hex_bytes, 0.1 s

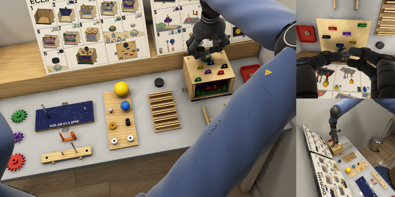R 160 917 863, 2 100 9, -99 3 -14, 12, tips 0 -20 159, 15 16 160, -15 13 160. Base. Camera 1096, -5 81 58, 100 6 0

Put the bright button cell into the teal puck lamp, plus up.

7927DE86B7EB8427F9FFF8008008008008008008008008007FF7FF7FD
